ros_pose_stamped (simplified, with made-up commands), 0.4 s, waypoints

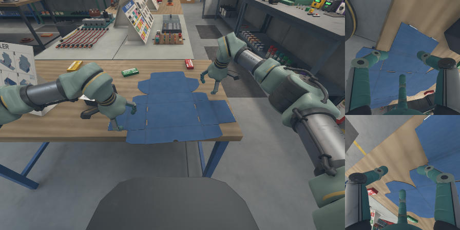R 734 -203 63, 35 1 -94, -48 86 -17, 72, tips 0 -44 147, 38 22 146, -38 22 146. L 506 207 61, 34 0 -94, 47 87 17, 72, tips 0 44 147, 38 -22 146, -38 -22 146. Base. Head 0 46. Camera 107 1 490, 69 0 -72, 0 -100 0
right_pose: {position: {x: 0.7336, y: -0.2027, z: 0.0629}, orientation: {x: -0.258, y: 0.950, z: -0.044, w: 0.170}}
right_gripper: {position: 0.0722}
right_thumb: {thumb_x: 0.0000, thumb_y: -0.0443, thumb_z: 0.1465}
right_index: {index_x: 0.0381, index_y: 0.0219, index_z: 0.1464}
right_middle: {middle_x: -0.0381, middle_y: 0.0220, middle_z: 0.1464}
left_pose: {position: {x: 0.5056, y: 0.2066, z: 0.0611}, orientation: {x: 0.254, y: 0.952, z: 0.045, w: 0.168}}
left_gripper: {position: 0.0716}
left_thumb: {thumb_x: 0.0000, thumb_y: 0.0442, thumb_z: 0.1468}
left_index: {index_x: 0.0378, index_y: -0.0217, index_z: 0.1464}
left_middle: {middle_x: -0.0378, middle_y: -0.0217, middle_z: 0.1464}
base: {forward: 0.0000, left: 0.0000, turn_left: 0.000}
head: {pan: 0.001, tilt: 0.803}

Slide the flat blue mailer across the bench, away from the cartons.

right_pose: {position: {x: 0.7319, y: -0.2036, z: 0.0490}, orientation: {x: -0.258, y: 0.950, z: -0.044, w: 0.170}}
right_gripper: {position: 0.0725}
right_thumb: {thumb_x: 0.0000, thumb_y: -0.0444, thumb_z: 0.1466}
right_index: {index_x: 0.0384, index_y: 0.0221, index_z: 0.1465}
right_middle: {middle_x: -0.0384, middle_y: 0.0221, middle_z: 0.1465}
left_pose: {position: {x: 0.5055, y: 0.2058, z: 0.0472}, orientation: {x: 0.254, y: 0.952, z: 0.046, w: 0.167}}
left_gripper: {position: 0.0721}
left_thumb: {thumb_x: 0.0000, thumb_y: 0.0441, thumb_z: 0.1468}
left_index: {index_x: 0.0382, index_y: -0.0218, index_z: 0.1464}
left_middle: {middle_x: -0.0382, middle_y: -0.0218, middle_z: 0.1464}
base: {forward: -0.0001, left: -0.0001, turn_left: 0.000}
